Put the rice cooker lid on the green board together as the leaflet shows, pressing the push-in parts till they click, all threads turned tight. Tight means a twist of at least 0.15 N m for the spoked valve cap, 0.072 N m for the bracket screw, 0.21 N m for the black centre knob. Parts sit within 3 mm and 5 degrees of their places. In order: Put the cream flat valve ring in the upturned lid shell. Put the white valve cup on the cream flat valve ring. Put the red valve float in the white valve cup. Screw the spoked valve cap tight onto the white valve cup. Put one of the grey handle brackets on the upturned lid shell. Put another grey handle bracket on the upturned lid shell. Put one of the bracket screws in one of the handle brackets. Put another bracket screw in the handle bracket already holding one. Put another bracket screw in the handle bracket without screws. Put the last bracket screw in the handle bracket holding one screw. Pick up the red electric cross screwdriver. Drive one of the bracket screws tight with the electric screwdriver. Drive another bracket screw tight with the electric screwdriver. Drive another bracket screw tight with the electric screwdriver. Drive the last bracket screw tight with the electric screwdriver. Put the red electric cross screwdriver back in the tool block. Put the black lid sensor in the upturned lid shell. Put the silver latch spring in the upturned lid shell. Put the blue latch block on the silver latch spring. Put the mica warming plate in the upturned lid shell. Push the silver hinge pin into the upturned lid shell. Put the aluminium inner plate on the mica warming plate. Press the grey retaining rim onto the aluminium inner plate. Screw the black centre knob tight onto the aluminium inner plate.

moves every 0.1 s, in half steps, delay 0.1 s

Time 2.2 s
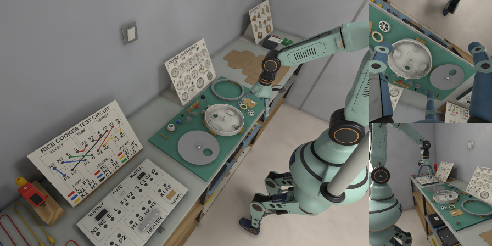C548 R586676435500600500440500420142t500418647i571541647m429541647e650565400

B532524494
B526519495
B518514497
B510508498
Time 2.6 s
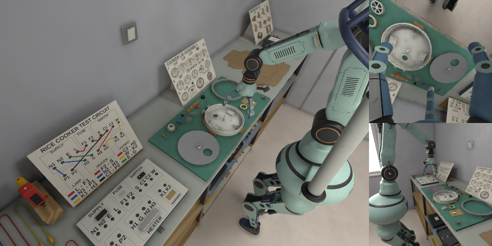C548 R572676436500600500439500421142t500418647i571541647m429541647e636565400

hold
hold
hold
hold
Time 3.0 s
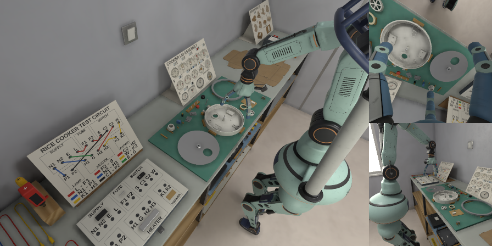C548 R572676436500600500439500421142t500418647i571541647m429541647e635565400

hold
R505506509t500511500i491495500m509495500
R512514519500502500500t500512500i490494500m510494500
R518524536500504500500t500511500i491495500m509495500
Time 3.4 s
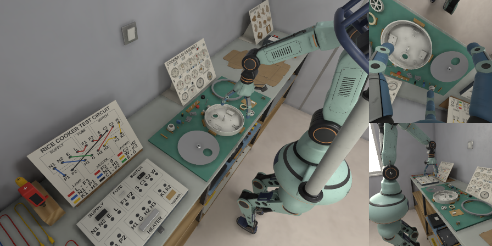C548 R572677438500600500438500421130t500427647i563537647m437537647e634566401

R527534552500506500500t500507499i491495499m509495499
R533544564500508500500t500506500i491495500m509495500
R535548567502510499500t500505500i491495500m509495500
R537548571502510499500t500506500i490494500m510494500
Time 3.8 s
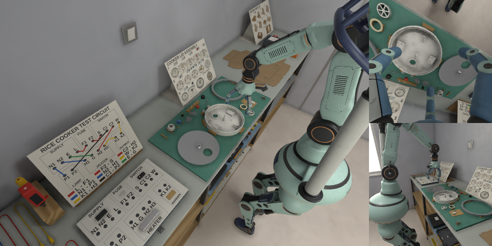C548 R580688453500600499433499426107t500436647i552530647m448530647e629568407

R537546571502508499500t500507500i490494500m510494500
R536548569502508499500t500508500i490494500m510494500
R537548571502508499500t500508500i490494500m510494500
R537546571502508499500t500508500i490494500m510494500
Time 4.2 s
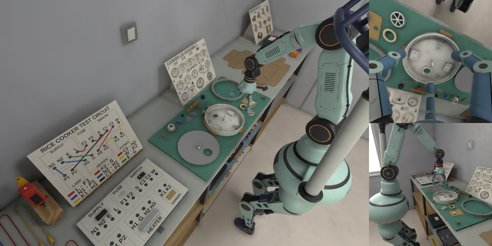C548 R587697467500600499429499429085t500444647i542524647m458524647e624572419

R539548570502508499500t500508500i496498500m504498500
R536548569502508499500t500508500i495498500m505498500
R536548569502510499500t500511500i497498500m503498500
R536548569503510501500t500503500i494497499m506497499
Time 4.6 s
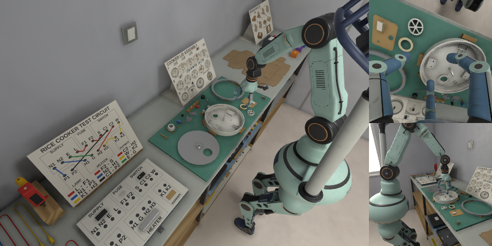C548 R596709484500600499424500435067t500457647i535520647m465520647e621579432

R535548567503508501500t500513497i481489494m519489494
R530548559502506499500t500504499i495497499m505497499
R524548546502506499500t500515497i487492496m513492496
R515540528t500498502i510505503m490505503
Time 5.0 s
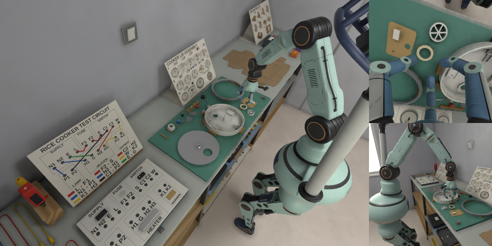C548 R602720496500600499421500439041t500467645i522513644m477513644e621588445

R506530512t500497501i509505502m491505502
R501514502
hold
hold
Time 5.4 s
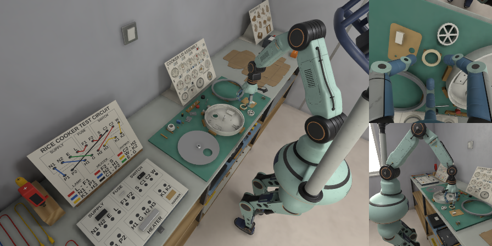C548 R603722497500600500421500439060t500461646i533519646m467519646e621590448

R500500500
hold
R500502500500504500500
R500502500500510500500
R500504500500520500500
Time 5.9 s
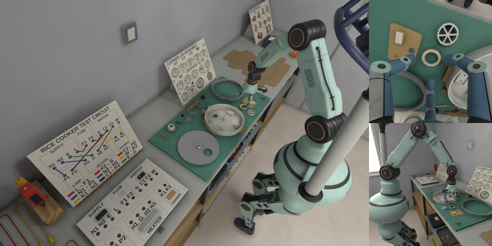C548 R603723497500600500419500442060t500461646i533519646m467519646e621590448

R500506500500530500500
R497508499500540500500
R497508499500546500500
R500508500500544500500
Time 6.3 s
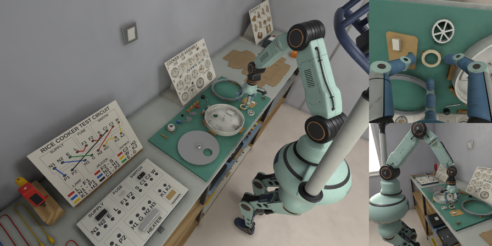C548 R602724497500600500406500467060t500461646i533519646m467519646e620591448

R500510500500536500500
R500518500500522500500
R499526498500512500500
R500528500
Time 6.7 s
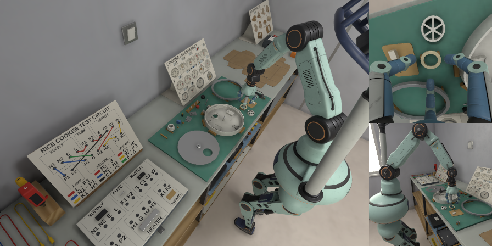C548 R602727496500600500401500485060t500461646i533519646m467519646e619594450

R500524500
R502514499
hold
R500500500
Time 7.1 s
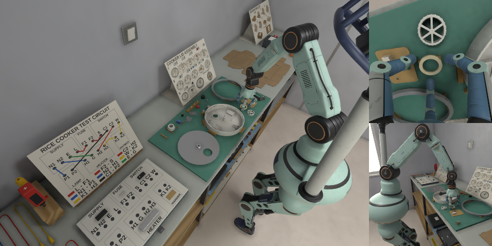C548 R602731496500600500401500486060t500461646i533519646m467519646e618595452

hold
Rt500504500i496498500m504498500
hold
Rt500504500
Rt500504500i496498500m504498500
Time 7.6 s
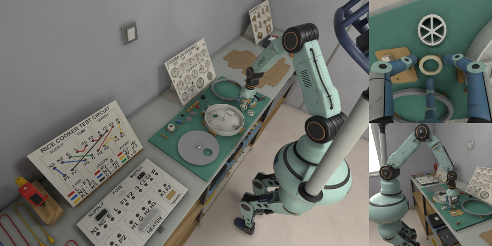C548 R602731496500600500401500486053t500465646i530517646m470517646e618596452

Rt500504500i496498500m504498500
Rt500504500
Rt500504500i496498500m504498500
Rt500504500i496498500m504498500
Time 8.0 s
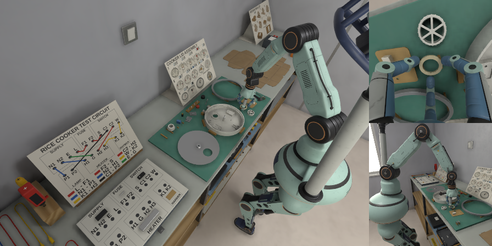C548 R602731496500600500401500486045t500469646i526515646m474515646e618596452

Rt500504500
Rt500501500i501500500m501499500
Rt500502500i497498499m503498499
Rt500504498i493496497m507496497
hold
Rt500505498i493496498
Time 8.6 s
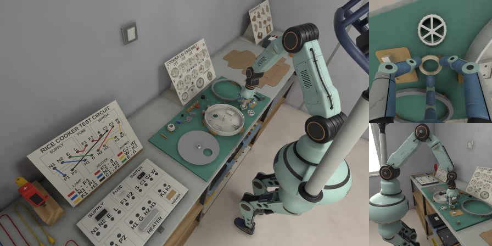C548 R602731496500600500401500486036t500474645i522513645m478513645e618595452

Rm505497499
Rt500503500i495497499m505497499
Rt500503500i494497498m506497498
R500502500t500503499i493496497m507496497
R500492500t500504499i492496497m508496497
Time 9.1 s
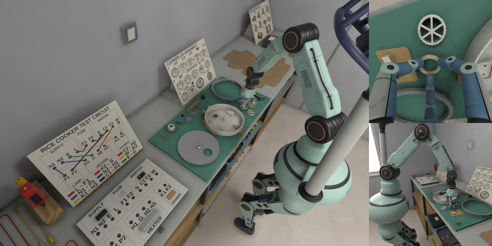C548 R602731496500600500401500486031t500477645i521511645m479511645e618595452

R500476500500502500500
R494452497500506500500
R485440492500512500500
R465454484500526500500
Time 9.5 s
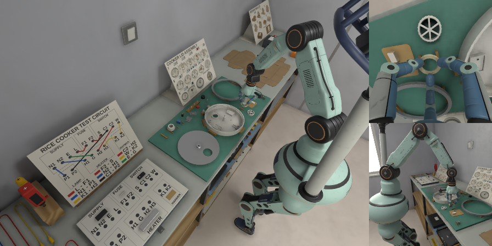C548 R601722496500600500400500491031t500477645i521511645m479511645e620590447

R445480477500542500500
R428494470500556500500t500504498
R415498463500566500500
R406500458500574500500
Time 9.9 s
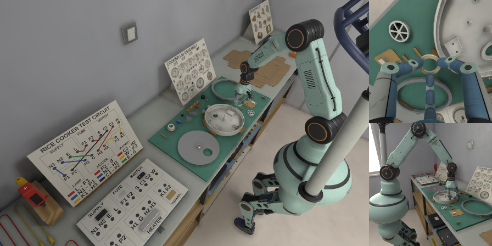C548 R586719489501600500405501531031t500477645i521511645m479511645e614589442

R400502455500580500500
R406502458501576502500
R414500464499568503500
R430500469499558503500
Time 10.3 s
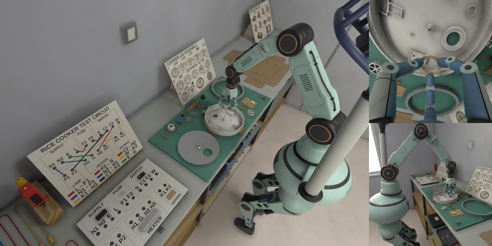C548 R565719480501600500436501577031t500477645i521511645m479511645e604591437

R442506476501548502500
R457522482501534502500
R473538487498522501500
R487540496
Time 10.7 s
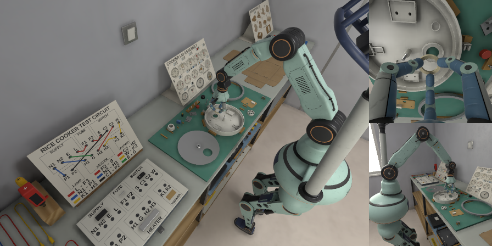C548 R555725475501600500461501592031t500477645i521511645m479511645e598596437

R497530499
R500518500501502502500
R500508500
hold
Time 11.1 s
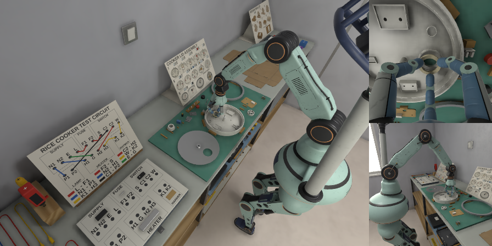C548 R555728475500600500462500592031t500477645i521511645m479511645e596599438

hold
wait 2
R497504499500498500500
R496508500
hold
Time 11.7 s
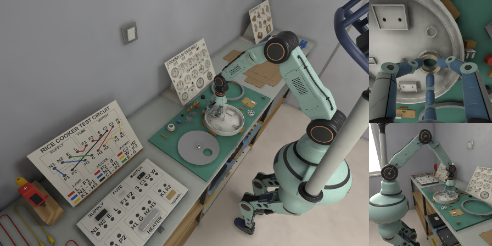C548 R554729475500600500461500592031t500477645i521511645m479511645e596599438

hold
R500502500
hold
hold
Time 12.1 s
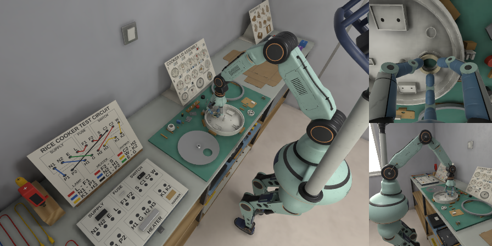C548 R554730475500600500461500592031t500477645i521511645m479511645e595599439

hold
R500504500499500498500
R500506500
hold
R499502498
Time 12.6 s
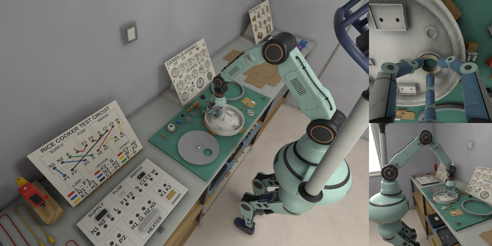C548 R554731475501600500461501592031t500477645i521511645m479511645e595600439

hold
R500500500
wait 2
Rt500503499i494497498m506497498
Rt500496500i500501499m500501499
Rt500490501i508506501m492506501
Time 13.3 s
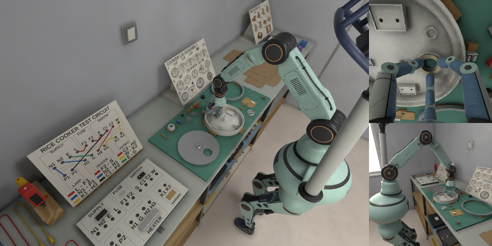C548 R554731475501600500461501592032t500475645i521511645m479511645e595600439

Rt500487501i511507501m489507501
Ri510506502
Rt500495501
hold
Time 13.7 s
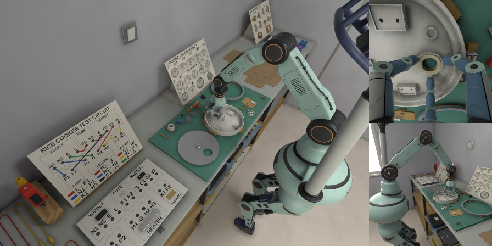C548 R554731475501600500461501592056t500463647i531518647m469518646e595600439

Ri501501500
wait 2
R500490500
R497474499
R492454497
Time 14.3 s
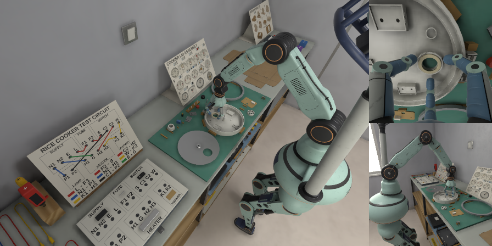C548 R554728475501600500461501592057t500463647i531518647m469518646e596599438

R480440492500498500500t500501500i499500500
R450452478500494500500t500504499i495497499m504498499
R419470465500492500500t500503500i498498500m502499501
R402490458497490499500t500504499i496497499m504498499
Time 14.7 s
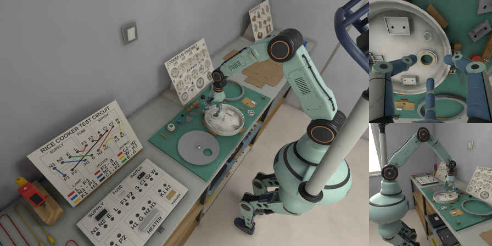C548 R546718472501600500458500591053t500465646i529517646m470517646e594596433

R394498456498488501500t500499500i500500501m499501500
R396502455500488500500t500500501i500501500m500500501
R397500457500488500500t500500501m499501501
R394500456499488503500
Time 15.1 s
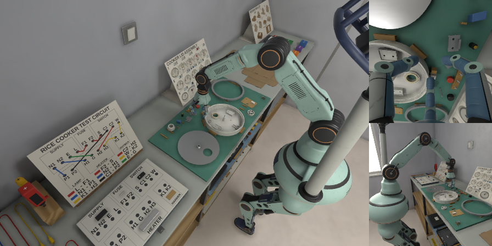C548 R523717462502600499450501587051t500466647i528517647m471517646e583605428

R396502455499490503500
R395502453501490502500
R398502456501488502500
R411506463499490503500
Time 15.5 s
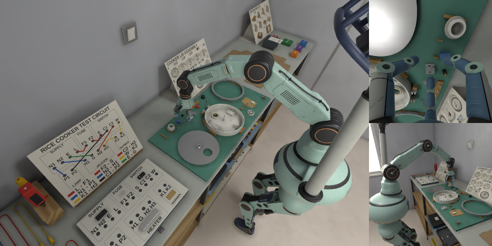C548 R500718452501600500443501582051t500467647i528517646m471517647e571620423

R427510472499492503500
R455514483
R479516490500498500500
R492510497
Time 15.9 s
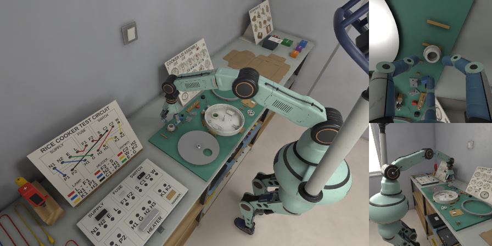C548 R487720446501600499439501579051t500467647i529517646m471517647e565633421

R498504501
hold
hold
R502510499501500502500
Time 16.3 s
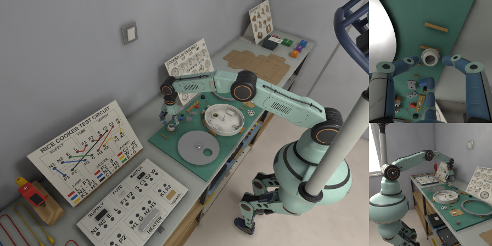C548 R486721446501600499439501579051t500467647i529517646m471517647e565634421

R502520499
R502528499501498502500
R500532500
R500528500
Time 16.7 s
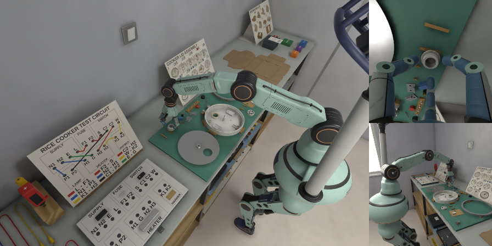C548 R487726446500600500438500579051t500467647i529517646m471517647e565635421

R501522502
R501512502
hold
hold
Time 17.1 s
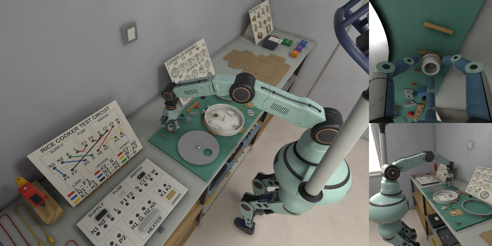C548 R487730446500600500438500579051t500467647i529517646m471517647e565637421

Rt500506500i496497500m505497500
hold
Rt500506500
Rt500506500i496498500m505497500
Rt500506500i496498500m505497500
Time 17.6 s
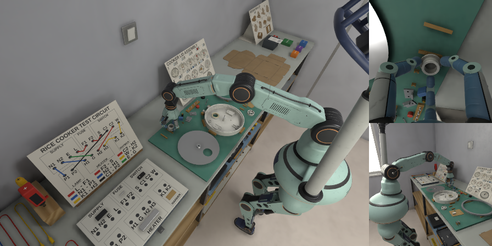C548 R487730446500600500438500579039t500474647i524514646m476514647e565636421

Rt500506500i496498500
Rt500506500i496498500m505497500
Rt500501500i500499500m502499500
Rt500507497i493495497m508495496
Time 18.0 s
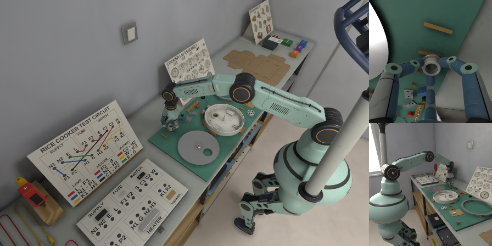C548 R487729446500600500438500579031t500479648i522513647m479512647e565636421

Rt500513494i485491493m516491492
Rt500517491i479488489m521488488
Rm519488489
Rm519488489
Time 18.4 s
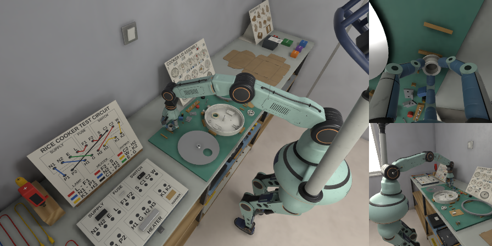C548 R487730446500600500438500579028t500481646i521512646m481512646e565636421

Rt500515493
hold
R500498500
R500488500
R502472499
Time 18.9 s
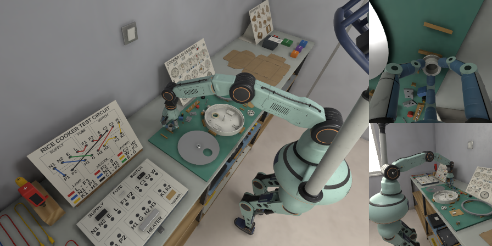C548 R487728446500600500438500579028t500481646i521512646m481512646e565636421

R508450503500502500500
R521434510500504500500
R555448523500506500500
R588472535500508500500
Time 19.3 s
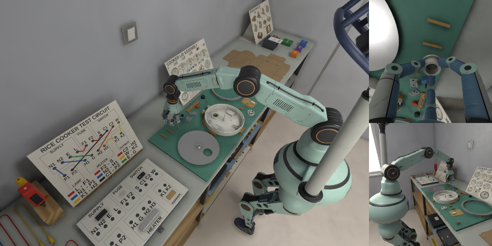C548 R495717450499600500441499581028t500481646i521512646m481512646e570622422

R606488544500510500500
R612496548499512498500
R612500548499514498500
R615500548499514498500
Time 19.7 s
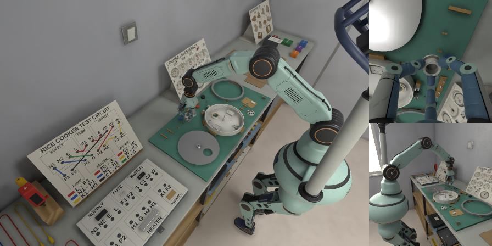C548 R520716460499600500449499586028t500481646i521512646m481512646e583605427

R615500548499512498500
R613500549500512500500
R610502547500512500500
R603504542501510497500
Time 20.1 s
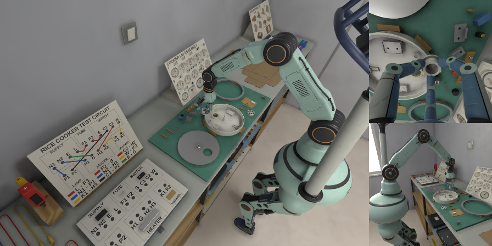C548 R542716470498600500456499590028t500481646i521512646m481512646e595595432

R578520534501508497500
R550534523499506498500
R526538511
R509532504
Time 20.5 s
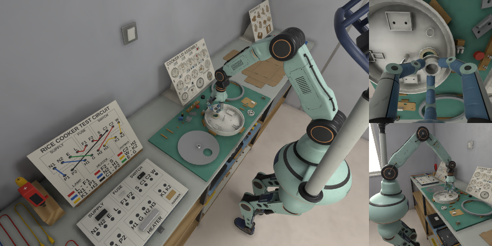C548 R554723475499600499460500592028t500481646i521512646m481512646e599595436

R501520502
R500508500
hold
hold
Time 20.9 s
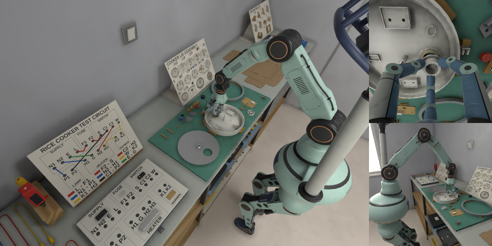C548 R555725475499600500460500592028t500481646i521512646m481512646e598596437

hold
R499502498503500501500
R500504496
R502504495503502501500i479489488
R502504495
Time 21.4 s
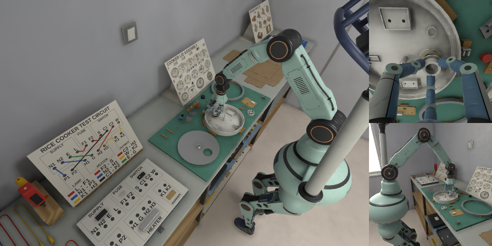C548 R555725474499600501461498592028t500481646i521513646m481512646e598596437

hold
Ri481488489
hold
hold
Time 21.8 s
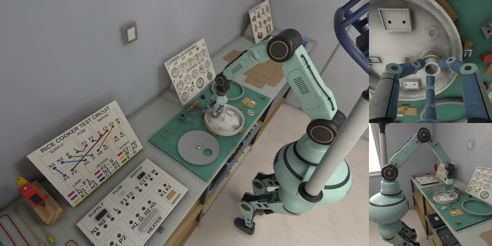C548 R555726474499600502461498592028t500480646i520513645m480511646e597596436

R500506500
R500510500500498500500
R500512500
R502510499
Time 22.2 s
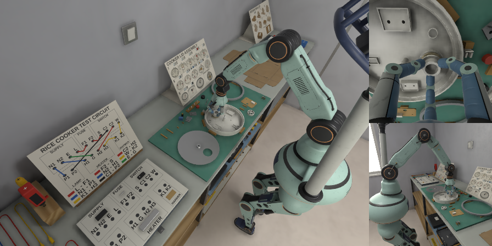C548 R555727474499600501460498592028t500480646i520512645m480511646e597597437

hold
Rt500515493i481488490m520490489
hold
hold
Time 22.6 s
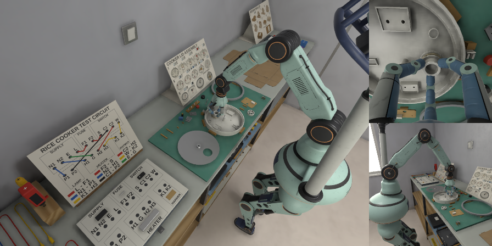C548 R555728474499600501461498592028t500480646i520512646m481512646e597597437

R498506501t500523488i472483482m529484481
R498512501t500528483i465480474m535480473
R500512500t500529483i464479473
R500514500m535479473
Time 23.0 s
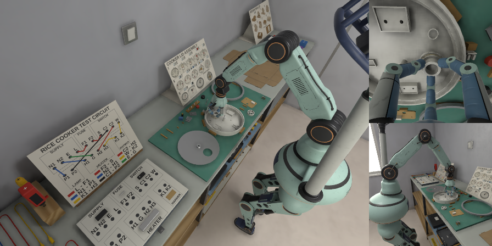C548 R555729474499600502461498592027t500481646i520512645m482512645e596598438

R500518500
R500522500t500529482i465479474
R500526500
R500528500
